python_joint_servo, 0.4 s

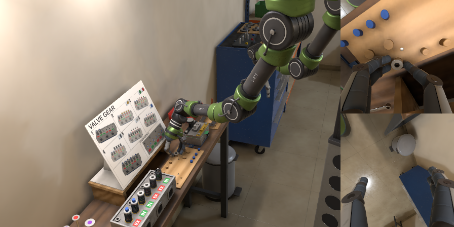R joints 20 21 71 -13 -113 -19, 559 -414 959, 27 -10 -96, 96 -1 27, 126, tips 0 -75 146, 12 74 147, -12 74 147. L joints -5 21 54 -40 -74 -86, 588 244 869, 0 -2 -100, 21 98 -2, 26, tips 0 22 146, 12 -21 147, -12 -21 147. Torso joints 813. Base. Camera -413 1164 1867, 64 -58 -50, -70 -71 -8
right.servo_j([0.341, 0.369, 1.240, -0.222, -1.981, -0.338])
right.gripper.move(0.126)
right.move_thumb(0.000, -0.075, 0.146)
right.move_index(0.012, 0.074, 0.147)
right.move_middle(-0.012, 0.074, 0.147)
left.servo_j([-0.082, 0.371, 0.942, -0.700, -1.285, -1.507])
left.gripper.move(0.026)
left.move_thumb(0.000, 0.022, 0.146)
left.move_index(0.012, -0.021, 0.147)
left.move_middle(-0.012, -0.021, 0.147)
torso.move(0.813)
base.move(0.000, 0.000, 0.000)

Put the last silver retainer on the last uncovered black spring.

left.gripper.move(0.002)
left.move_thumb(0.000, 0.016, 0.145)
left.move_index(0.012, -0.016, 0.146)
left.move_middle(-0.012, -0.014, 0.146)
